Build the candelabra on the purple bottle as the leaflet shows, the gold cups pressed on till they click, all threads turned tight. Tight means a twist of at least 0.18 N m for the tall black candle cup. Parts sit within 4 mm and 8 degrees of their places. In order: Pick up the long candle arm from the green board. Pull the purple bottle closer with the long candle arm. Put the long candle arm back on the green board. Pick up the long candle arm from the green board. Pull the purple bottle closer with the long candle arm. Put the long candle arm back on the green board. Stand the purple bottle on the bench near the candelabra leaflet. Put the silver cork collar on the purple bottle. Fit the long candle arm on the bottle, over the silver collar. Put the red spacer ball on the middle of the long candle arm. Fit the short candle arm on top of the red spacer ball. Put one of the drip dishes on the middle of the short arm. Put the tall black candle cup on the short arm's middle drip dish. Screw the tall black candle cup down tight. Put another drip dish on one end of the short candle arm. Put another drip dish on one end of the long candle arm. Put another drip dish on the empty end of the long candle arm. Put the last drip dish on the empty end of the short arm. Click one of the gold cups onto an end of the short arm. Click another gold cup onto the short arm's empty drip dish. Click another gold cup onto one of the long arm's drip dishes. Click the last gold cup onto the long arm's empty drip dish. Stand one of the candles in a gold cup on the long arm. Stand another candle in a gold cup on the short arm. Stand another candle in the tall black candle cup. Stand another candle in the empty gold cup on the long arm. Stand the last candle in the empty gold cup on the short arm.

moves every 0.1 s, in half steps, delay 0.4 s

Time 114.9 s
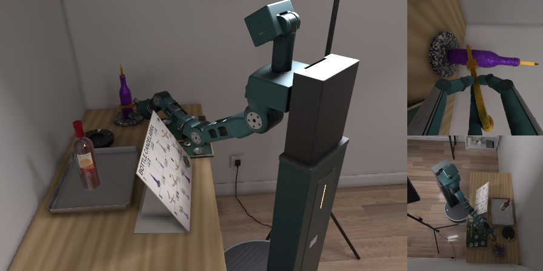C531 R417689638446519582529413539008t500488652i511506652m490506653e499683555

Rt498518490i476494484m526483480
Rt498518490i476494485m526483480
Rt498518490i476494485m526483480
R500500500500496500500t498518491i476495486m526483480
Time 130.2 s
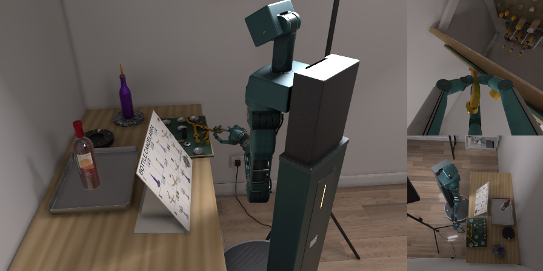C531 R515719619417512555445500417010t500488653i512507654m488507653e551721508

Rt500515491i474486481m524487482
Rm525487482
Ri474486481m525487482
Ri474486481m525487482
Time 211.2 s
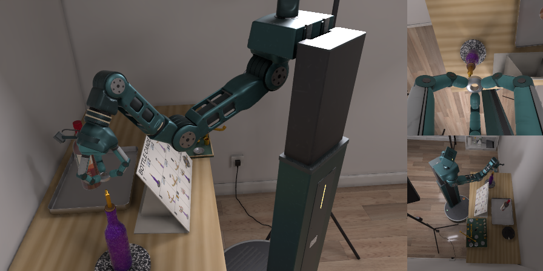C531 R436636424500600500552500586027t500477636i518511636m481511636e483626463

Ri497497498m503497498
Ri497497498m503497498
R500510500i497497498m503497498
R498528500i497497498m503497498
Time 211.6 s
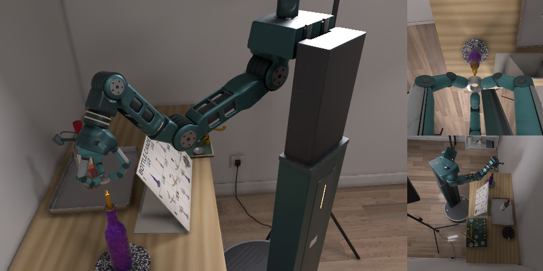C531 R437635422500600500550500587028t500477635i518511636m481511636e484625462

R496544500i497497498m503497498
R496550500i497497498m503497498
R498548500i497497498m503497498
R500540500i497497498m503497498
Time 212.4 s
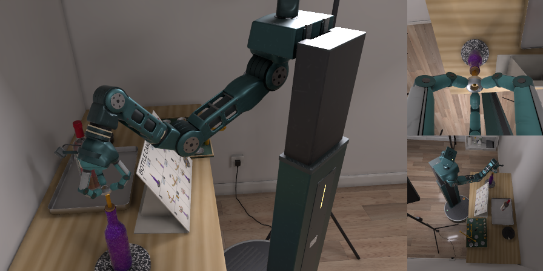C531 R436645422500600500550500587027t500477636i518510636m481511636e486632464

R500528500500500500500i498497498m503496498
R500528502i498498499m502497499
R500522502i499498499m501497499
Ri499498499m502497499
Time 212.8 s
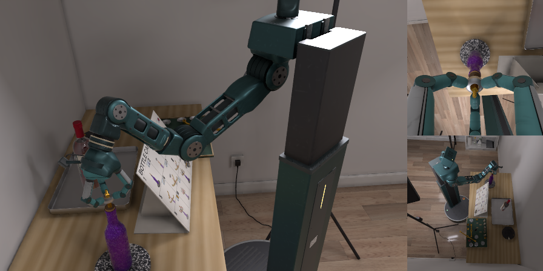C531 R436653422500600500550500587028t500477636i518510636m481511636e488637465

Ri499498499m502497499
Ri499498499m502497499
Ri499498499m502497499
Rt500499502i501499502m499499502
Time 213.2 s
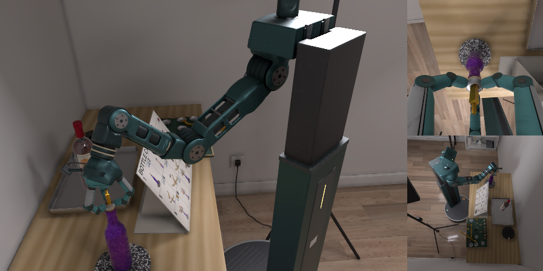C531 R436658422500600500550500587028t500477636i518510636m481511636e489640466

Rt500487510i513506512m488505511
Rt500467518i533519519m467518519
Rt500450514i545526514m455526514
Rt500458506i540523504m460523504
hold
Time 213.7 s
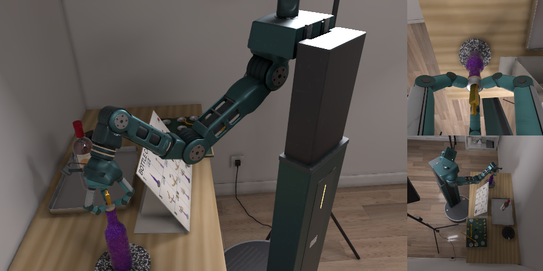C531 R436658422500600500550500587029t500476637i519511637m481511637e489640466

Rt500488498i511507497m489506497
hold
Rt500495499
hold
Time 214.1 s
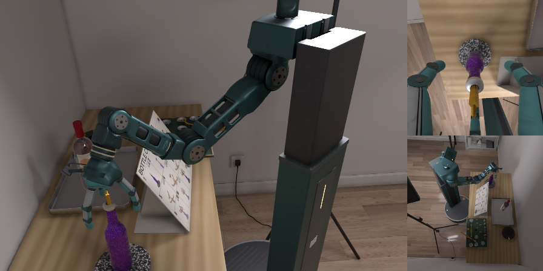C531 R436658422500600500550500587136t500424654i566538654m434538654e489640466

R500500500t500501500
R500490500t500509500i495497500m505497500
R500470500t500513500i490494500m510494500
R498456504t500511500i490494500m510494500
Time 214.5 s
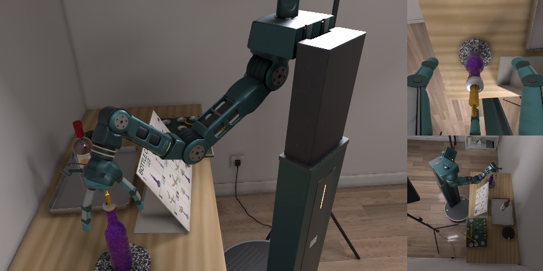C531 R436658422500600500550500587148t500415652i573542652m428542652e489640466

R499454512498502502500t500508500i490494500m510494500
R495462537498508502500t500505500i490494500m510494500
R488474571496514504500t500505500i490494500m510494500
R483488604494520505500t500506500i490494500m510494500
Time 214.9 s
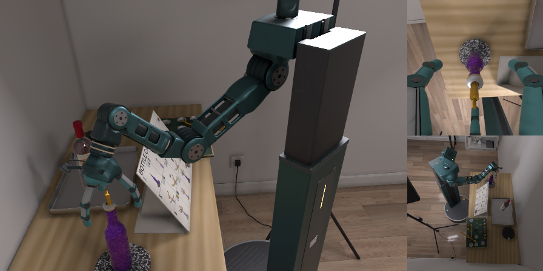C531 R436655422500600500550500587133t500426653i565537653m435537653e489639466

R481498624494524505500t500507500i490494500m510494500
R482500634494526505500t500508500i490494500m510494500
R484502636497526506500t500508500i490494500m510494500
R488502638497526506500t500509500i490494500m510494500
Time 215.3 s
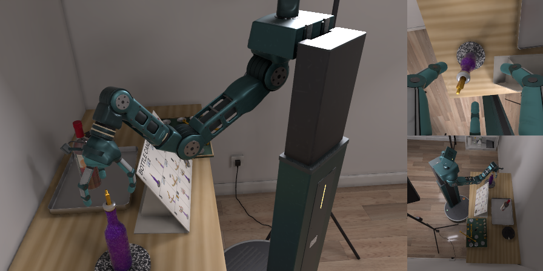C531 R434648432497600498556504583109t500433653i553530653m447530652e486637469

R490502637496526504500t500509500i490494500m510494500
R492500639496526504500t500508500i490494500m510494500
R494498637496526504500t500511500i490494500m510494500
R500498639496526504500t500512500i495497500m505497500
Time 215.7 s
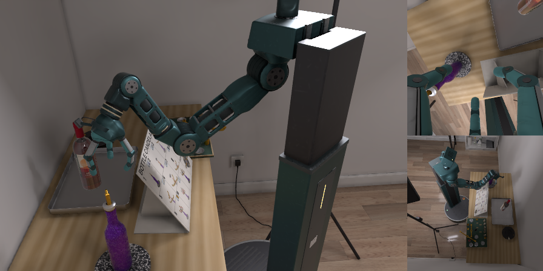C531 R431648459492600494570510571084t500443653i541523653m460523653e484645484

R504496636494528505500t500512500i496498500m504498500
R510496636494528505500t500509500i499499500m501499500
R514496637496528504500t500503499i493496498m506496498
R518496637496528504500t500502500i499499500m501499500
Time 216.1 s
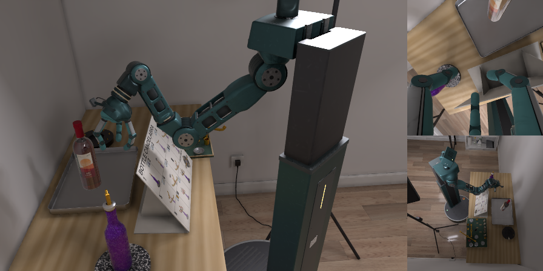C531 R429648488487599493581515556057t500456653i529517653m472516653e484650501

R524498634496528502500t500502500i499499500m501499500
R532500634496530500500t500506499i497498499m504498499
R538502631496530498500t500503500i501501500m499501500
R544506629496530496500
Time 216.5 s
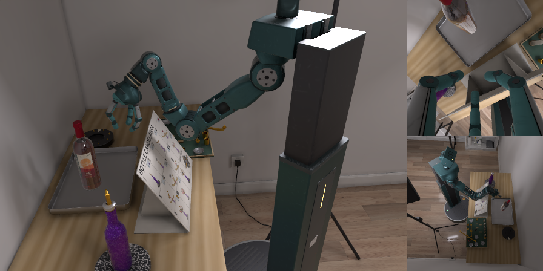C531 R431647516482598492590520538044t500466652i524514652m476514652e487652519

R549510626497532494500m497502501
R557516623497532492500
R561520621497532492500
R565528617497534490500
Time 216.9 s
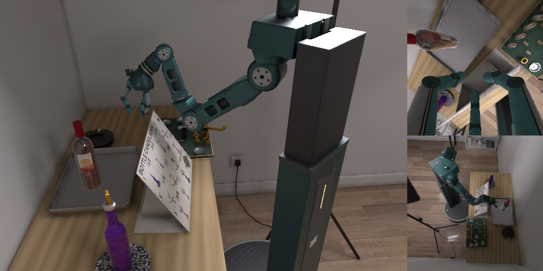C531 R438647544480598492596521518040t500470652i524514652m477514652e493653535

R568534612499534490500
R570544606499534488500
R571552602501536488500
R571562598501538488500
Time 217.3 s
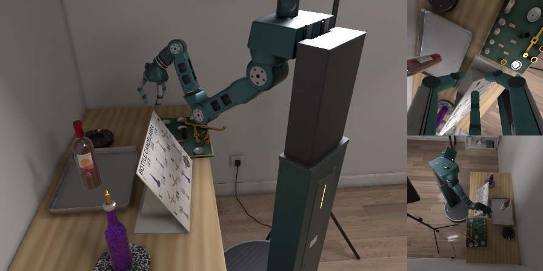C531 R450650570483598494598516494043t500470653i525515652m474515652e502653548

R571570594501536490500
R566578588501536490500
R566584582501536490500
R563590579501536490500
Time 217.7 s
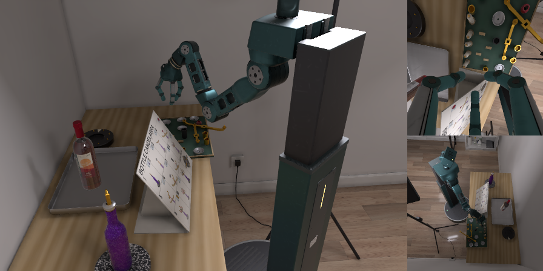C531 R465660592490599496595508469043t500470653i525515652m474515652e512655555

R563594577501536490500
R561592575503536492500
R556588569503534492500
R550580562503530492500
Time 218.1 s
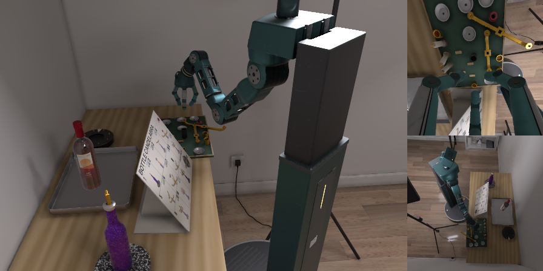C531 R479677610497600497584501446043t500470653i525515652m474515652e521659557

R541566553503524494500
R532548539504518496500
R520532526504514498500
R509518515
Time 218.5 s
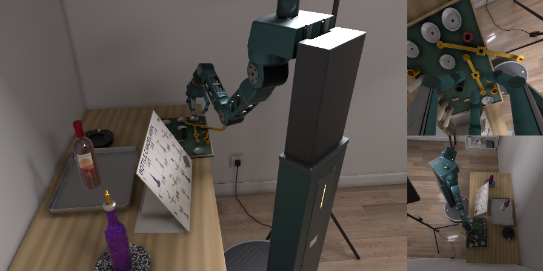C531 R492696625502600497568496427043t500470653i525515652m474515652e527661557

R503508508502504500500
R500500502
hold
hold
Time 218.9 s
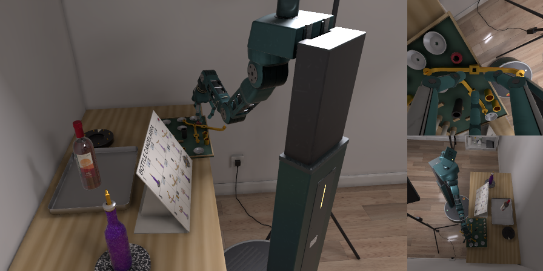C531 R498705632505600497558495419043t500470653i525515652m474515652e530660560

R502514498
R504528496
R504542496
R502546500500502500500
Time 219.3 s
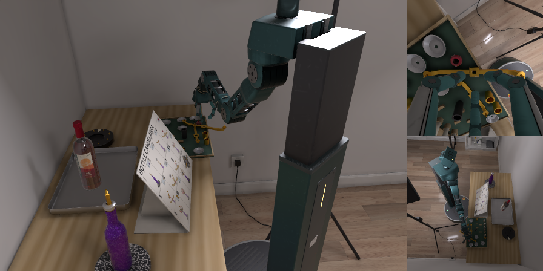C531 R498705633505600498557495418043t500470653i525515652m474515652e530660560

R500544500
R500534500t500503500i498499500m502499500
R500522500t500505500i497498500m504498500
R500514500t500505500m504498500
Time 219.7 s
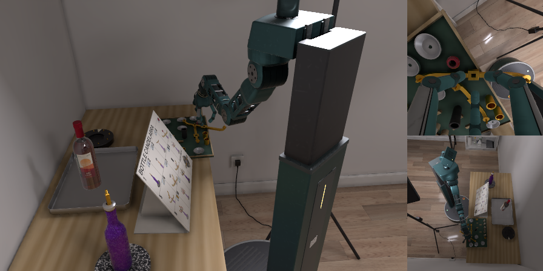C531 R499712632505600498557495418043t500470653i525515652m474515652e530661558

Rt500505500i496498500m504497500
Rt500506500m504497500
Rt500506500i496498501m504497500
Rt500503500i496498501m504497500
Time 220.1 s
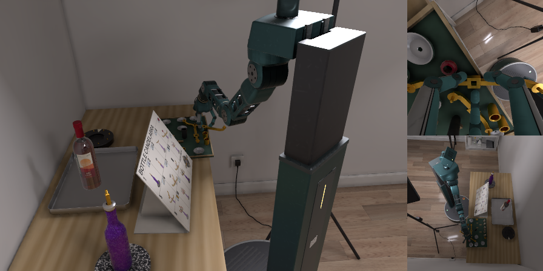C531 R499718633505600498557495418037t500473653i523514652m477513652e530662558

Rt500504498i497498498m504498498
Rt500508496i492495495m509495495
Rt500512495i487493493m513492493
Rt500512495
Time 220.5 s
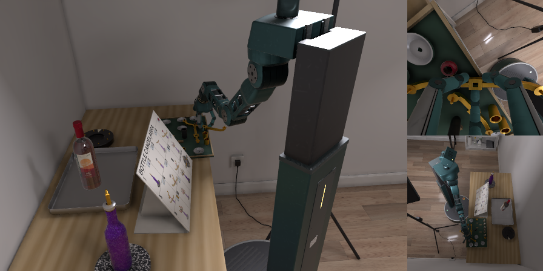C531 R499718633505600498557496418030t500478653i521512653m480511653e530662558

R500496500t500508497i491495496m508495496
R498480498
R498458496500498502500
R491426487500492504500
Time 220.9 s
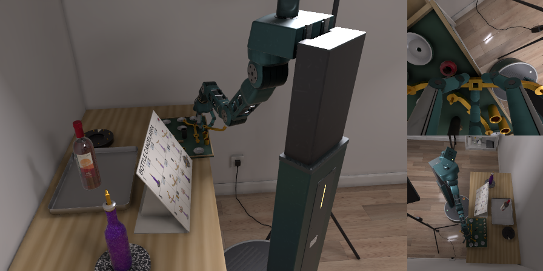C531 R499718632505600498557495418027t500479652i520511652m482510652e531662558

R483404471499484506500
R470392453499476508500t500509496i489494495m511494495
R460394437497470508500t500511495i488493494m512493494
R451398426497466508500i487492494m513493494
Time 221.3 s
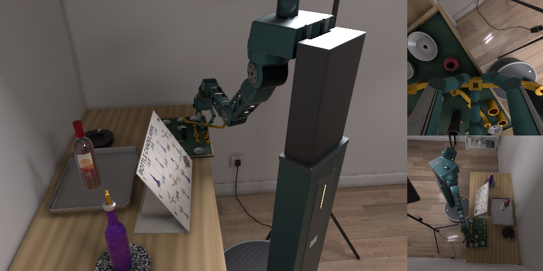C531 R498713632504600498558496418027t500479653i520511652m482511652e531662558

R445404421497462508500
R442410415497460508500
R440416411499460508500
R436422409499460510500
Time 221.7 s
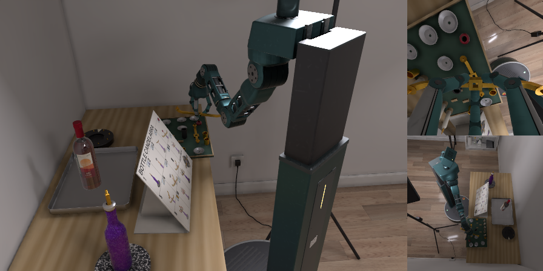C531 R492692621499600498571499430027t500479652i520511652m482510652e530663556

R431426408499460512500
R429432406499462512500
R427436402499462512500
R427440400501462512500
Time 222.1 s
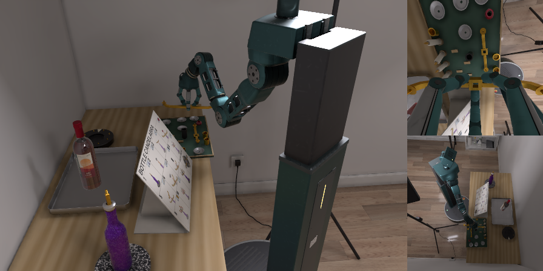C531 R480674604494600497588504452027t500479652i519511652m482510652e524662555

R427446400501464512500
R426452396501464512500
R428456392501464512500
R432464390503464510500
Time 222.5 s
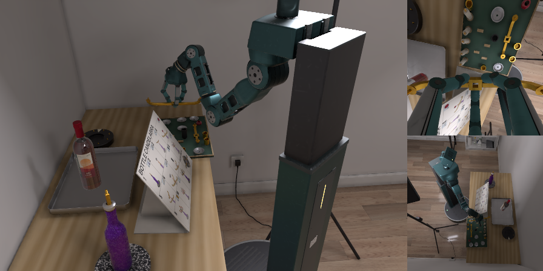C531 R465660584486599495597512477027t500479652i519511652m482510652e516659553

R436468387505466510500
R439476383505466508500
R443482379504464504500
R449488376504464502500
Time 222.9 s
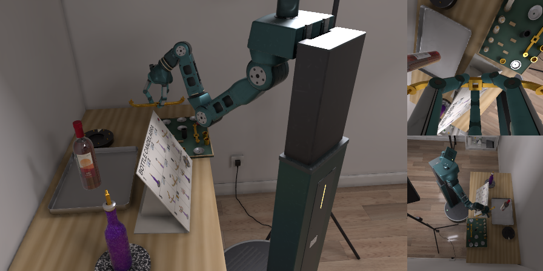C531 R450650563480598493598520503027t500479652i519511652m482510652e505656548

R455492374504464500500
R462496373504464500500
R466496370504464498500
R472498370506464497500
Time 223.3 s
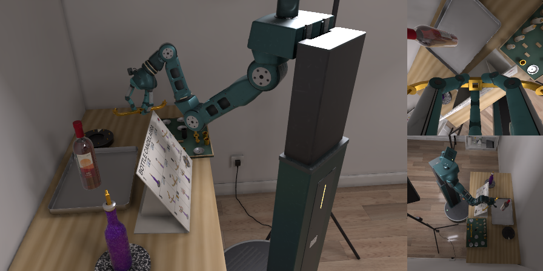C531 R438646538479597491593523528027t500479652i519511652m482510652e494653537

R478498367506462495500
R484498367506462495500
R490496366504460496500
R496494368504460496500
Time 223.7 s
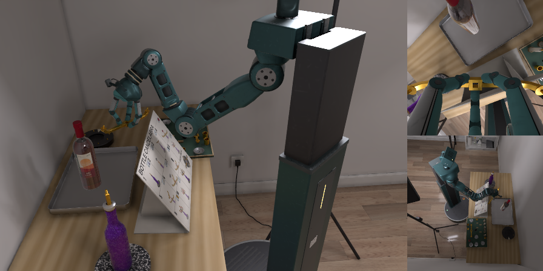C531 R430645511483598490583520552027t500479652i519511652m482510652e486651522

R500490367506458495500
R506486367506458497500
R512484366506456497500
R518482368506454497500
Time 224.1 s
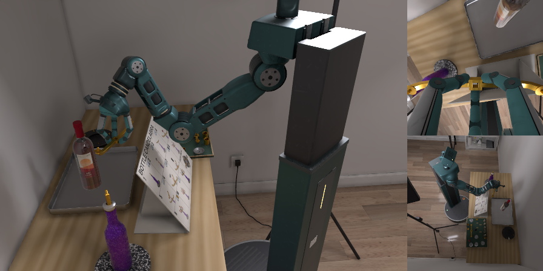C531 R427645484489599490566515574027t500479652i519511652m482510652e481646506

R522480369508454497500
R527480375508454497500
R528482385506456497500
R524484406506462497500
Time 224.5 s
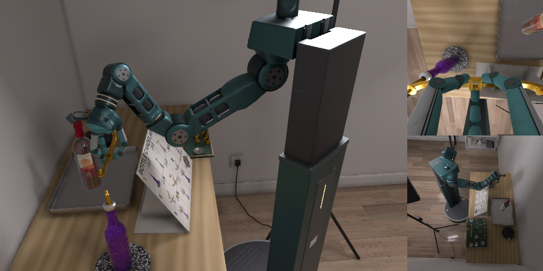C531 R429642456495600493540509591027t500479652i519511652m482510652e479639489

R519488426506470499500
R515492446504478500500
R511494465502486500500
R505496484500492500500
